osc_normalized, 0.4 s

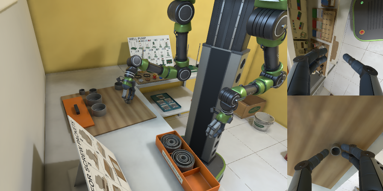R 383 -318 841, 0 0 -100, -94 -33 0, 31, tips 0 -25 145, 12 23 146, -12 23 146. L 217 183 779, 44 -12 -89, -86 22 -46, 40, tips 0 29 145, 12 -28 147, -12 -28 147. Base. Camera 1026 439 1450, -62 -60 -51, -71 70 4

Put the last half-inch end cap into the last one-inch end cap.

[0.001, 0.000, -0.014, 0.000, 0.000, 0.000, 0.93, 0.000, 0.038, 0.002, 0.000, -0.037, 0.001, 0.000, -0.037, 0.000, 0.000, 0.000, 0.000, 0.000, 0.000, 0.000, 0.38, 0.000, 0.000, 0.000, 0.000, 0.000, 0.000, 0.000, 0.000, 0.000, 0.000, 0.000, 0.000]
